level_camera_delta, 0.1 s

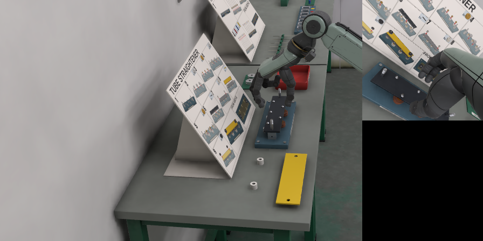R 191 808 1631, 0 100 -1, -97 0 25, 59, tips 19 17 149, 31 95 150, 8 96 150, -13 48 79. Base. Camera 1749, -5 46 89, 99 11 0

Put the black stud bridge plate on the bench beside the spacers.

R504517511501500500501t500500500i500501500m500500500r500500499 B500500500
